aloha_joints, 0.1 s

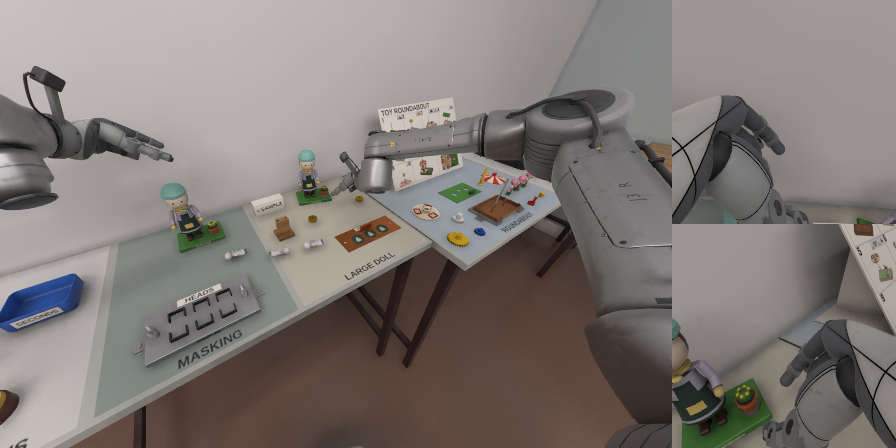R joints 98 49 -102 82 -131 37 -42, 818 -108 71, 43 58 -69, 81 -58 1, 26, tips 14 21 134, 16 80 135, 7 47 80, -11 44 71. L joints 80 93 -74 123 50 -39 130, 688 308 272, 47 -67 -57, -82 -57 0, 44, tips 12 -10 134, 16 -92 135, 7 -47 80, -11 -43 71. Torso joints 553. Base. Camera 141 -10 464, 77 -10 -63, -13 -99 0
[1.395, 1.626, -1.292, 2.145, 0.871, -0.672, 2.274, 0.42, 0.012, -0.010, 0.134, 0.016, -0.092, 0.135, 0.007, -0.047, 0.080, -0.011, -0.043, 0.071, 1.706, 0.861, -1.775, 1.439, -2.293, 0.645, -0.733, 0.25, 0.014, 0.021, 0.134, 0.016, 0.080, 0.135, 0.007, 0.047, 0.080, -0.011, 0.044, 0.071, 0.553, 0.000, 0.000, 0.000]

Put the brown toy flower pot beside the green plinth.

[1.394, 1.626, -1.293, 2.144, 0.870, -0.672, 2.275, 0.43, 0.011, -0.010, 0.134, 0.016, -0.092, 0.135, 0.007, -0.047, 0.080, -0.011, -0.043, 0.071, 1.728, 0.975, -1.802, 1.543, -2.254, 0.495, -0.818, 0.25, 0.014, 0.021, 0.134, 0.016, 0.080, 0.135, 0.007, 0.047, 0.080, -0.011, 0.044, 0.071, 0.554, 0.000, 0.000, 0.000]
